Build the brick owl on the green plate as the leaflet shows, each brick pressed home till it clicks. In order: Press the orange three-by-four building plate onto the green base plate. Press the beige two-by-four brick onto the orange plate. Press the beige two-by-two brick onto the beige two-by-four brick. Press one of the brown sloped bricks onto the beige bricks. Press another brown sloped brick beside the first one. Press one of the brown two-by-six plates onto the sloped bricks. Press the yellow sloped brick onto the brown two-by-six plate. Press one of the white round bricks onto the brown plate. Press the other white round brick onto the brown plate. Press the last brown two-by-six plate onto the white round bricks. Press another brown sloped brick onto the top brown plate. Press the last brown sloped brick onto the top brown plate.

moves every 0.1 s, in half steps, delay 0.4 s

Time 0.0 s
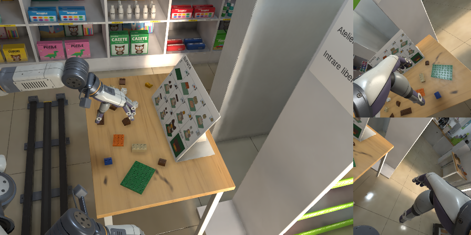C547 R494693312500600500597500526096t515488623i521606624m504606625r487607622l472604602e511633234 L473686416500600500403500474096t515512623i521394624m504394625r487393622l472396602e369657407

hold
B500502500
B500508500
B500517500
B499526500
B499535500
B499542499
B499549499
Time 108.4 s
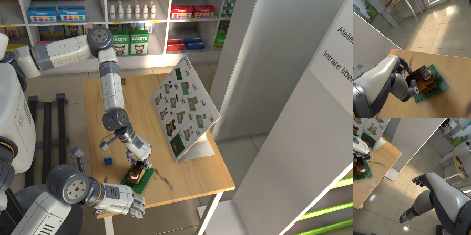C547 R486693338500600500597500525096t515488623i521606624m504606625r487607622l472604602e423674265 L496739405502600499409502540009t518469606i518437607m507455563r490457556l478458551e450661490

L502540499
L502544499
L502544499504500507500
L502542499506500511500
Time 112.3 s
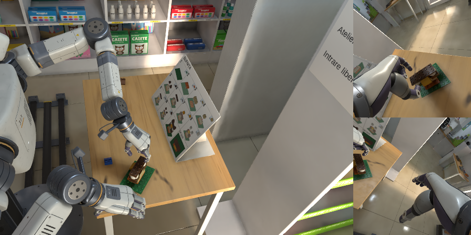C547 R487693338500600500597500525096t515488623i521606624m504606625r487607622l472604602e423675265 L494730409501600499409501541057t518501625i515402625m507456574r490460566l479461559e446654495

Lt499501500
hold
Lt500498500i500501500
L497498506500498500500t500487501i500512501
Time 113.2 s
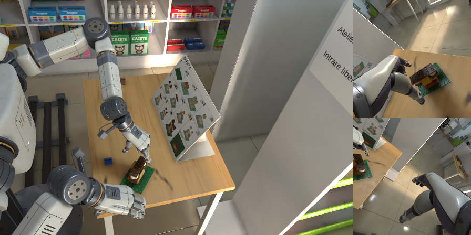C547 R487693338500600500597500525096t515488623i521606624m504606625r487607622l472604602e423675265 L493730412501600499407501537054t515500626i516407625m507456575r490460566l479461559e446654496

L459514604500450500500t500488500i500506500e457504556
L459516607501448502500t500488500i500505500e456506554
L459516607501446502500t500499500e455510553
L456518606501446502500t500495500i500509499m500500498r500500498l500500499e452512552
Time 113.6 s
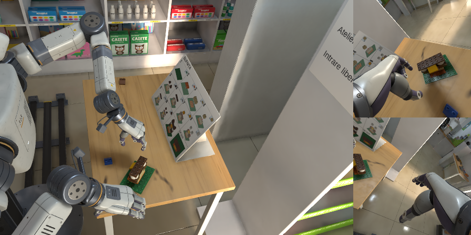C547 R487693338500600500597500525096t515488623i521606624m504606625r487607622l472604602e423675265 L486731429501600499400501508038t515491624i516421625m507456575r490460566l479461559e439653506

L458518605501448502500t500498500i500502500m500501500r500500499l500500501e451514548
L459520607501448502500t500495500i500504500m500500499l500500499e446516548
L459520607501448502500t501489499i501509499m500500497r500499498l500500498e442518548
L457522608501448502500t500499500i500498500m500500501r500500501l501500500e438520546
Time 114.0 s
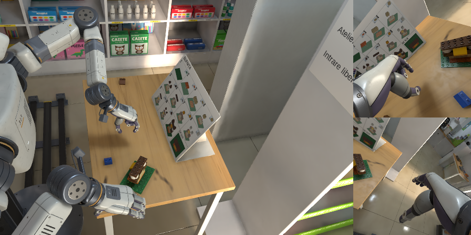C547 R487693338500600500597500525096t515488623i521606624m504606625r487607622l472604602e423675265 L477734452501600499405501470027t515484624i516428625m507456574r490460566l479461559e429655517

L459522607501448502500m500500501l500500501e438520541
L458526605501448502500i499493501e438522537
L461526599501452502500e440522531
L466524587503458501500t500501500e443524529
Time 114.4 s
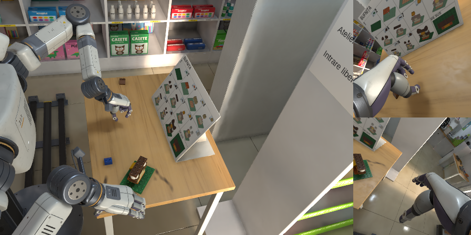C547 R487693338500600500597500525096t515488623i521606624m504606625r487607622l472604602e423675265 L469738471501600499419500441017t516476624i516433625m507456572r490460564l479461558e417659528

L471522574503464501500e449532524
L476520558501470502500e461534516
L484522540500480500500e477522507
L494520519500490500500e493508504
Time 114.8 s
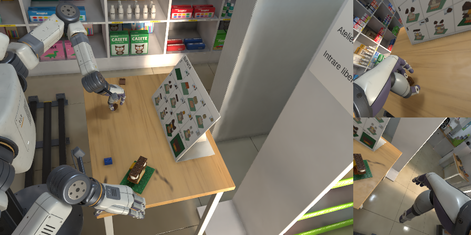C547 R487693338500600500597500525096t515488623i521606624m504606625r487607622l472604602e423674265 L461743492500600500444500417025t515480624i515425625m507456574r490460566l478461560e403664535

L498516505e504506498
hold
hold
hold
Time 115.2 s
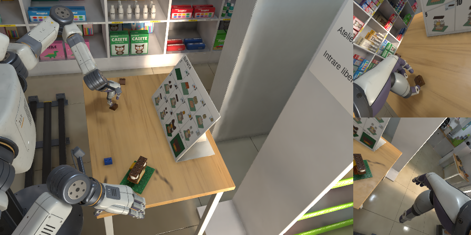C547 R487693338500600500597500525096t515488623i521606624m504606625r487607622l472604602e423675265 L457748501500600500458500409025t515481624i515425626m507456574r490460566l478461560e397669537

L500502500
L498514501
L498526501500502500500
L498530501
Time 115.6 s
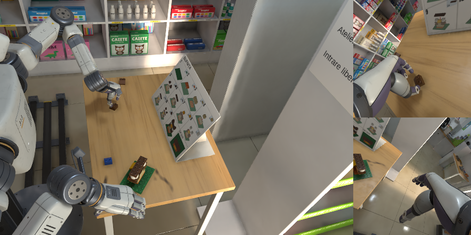C547 R487693338500600500597500525096t515488623i521606624m504606625r487607622l472604602e424675265 L457748501500600500458500409025t515481624i515425626m507456574r490460566l478461560e398669537

L498524501
L500514500
hold
hold
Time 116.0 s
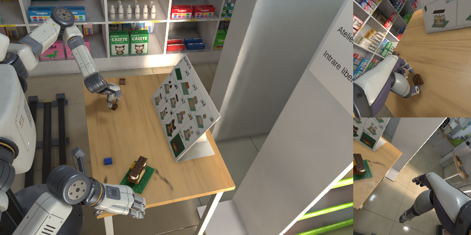C547 R487693338500600500597500525096t515488623i521606624m504606625r487607622l472604602e424675265 L457753501500600500457500410025t515481624i515425626m507456574r490460566l478461560e398671537

hold
Lt500495500i500505500
hold
Li500505500
Lt500496500i500506500
hold
